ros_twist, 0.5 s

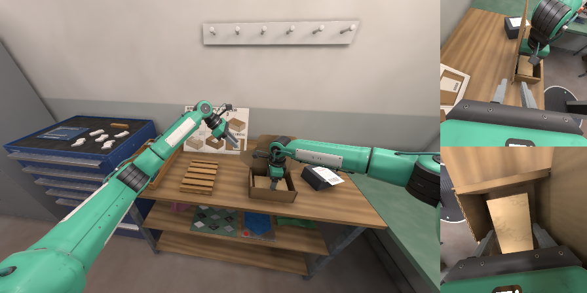R 659 -150 54, 0 1 -100, 100 1 0, 84. L 722 31 221, 1 -70 -71, -100 -2 0, 30. Base. Camera 145 13 592, 82 13 -56, 15 -99 0

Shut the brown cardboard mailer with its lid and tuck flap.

right_twist: {linear: {x: 0.001, y: 0.000, z: 0.033}, angular: {x: 0.00, y: 0.00, z: 0.00}}
right_gripper: {position: 0.084}
left_twist: {linear: {x: -0.001, y: 0.000, z: 0.002}, angular: {x: 0.00, y: 0.00, z: 0.00}}
left_gripper: {position: 0.030}
cmd_vel: {linear: {x: 0.000, y: 0.000}, angular: {z: 0.000}}
